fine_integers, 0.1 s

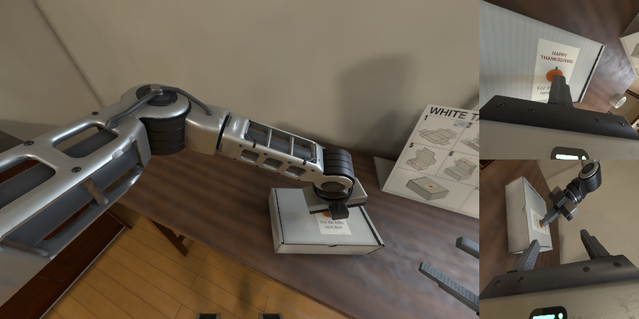R 187 -352 182, 77 62 -14, 18 0 98, 80. L 316 -245 97, 8 -42 -90, -2 -91 42, 0. Base. Head 0 46. Camera 121 0 495, 70 0 -72, 0 -100 0
18669,-35159,18167,9875,18058,16472,7996,31609,-24541,9675,27045,7,1103,0,0,0,0,2,7994

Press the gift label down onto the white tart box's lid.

18669,-35158,18163,9860,18024,16497,7996,28710,-24441,9876,27045,3,1100,0,-2,1,-1,7,7992
